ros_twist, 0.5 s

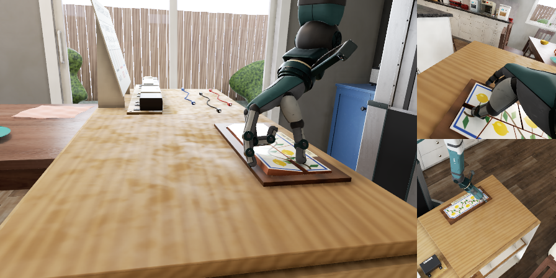R 501 274 42, 1 47 -88, 99 -9 -4, 43, tips 15 7 125, 15 87 126, 6 43 74. Camera 726 674 203, -26 -92 -29, -96 26 3

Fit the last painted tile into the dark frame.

twist: {linear: {x: -0.024, y: 0.000, z: -0.001}, angular: {x: 0.00, y: 0.00, z: 0.02}}
gripper: {position: 0.043}
thumb: {thumb_x: 0.000, thumb_y: 0.000, thumb_z: 0.000}
index: {index_x: 0.000, index_y: 0.000, index_z: 0.000}
middle: {middle_x: 0.000, middle_y: 0.000, middle_z: 0.000}
